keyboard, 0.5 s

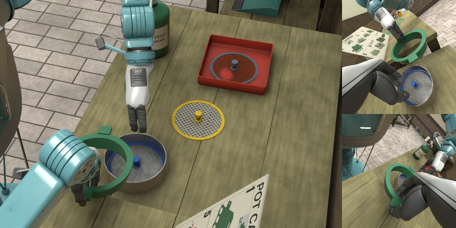R -167 836 554, -3 99 -15, 14 15 98, 28, tips 15 23 124, 20 66 126, 4 67 125. L -75 856 756, 0 100 -2, -10 2 99, 23, tips 15 -26 124, 21 -65 125, 4 -64 125. Base. Camera 983, 0 74 67, 100 0 0

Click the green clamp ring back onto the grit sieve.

R> d58 f38 w66 i1 x15 L> d4 r17 w33 i1 e3 x1 thumb 0 1 0 middle 0 -1 0
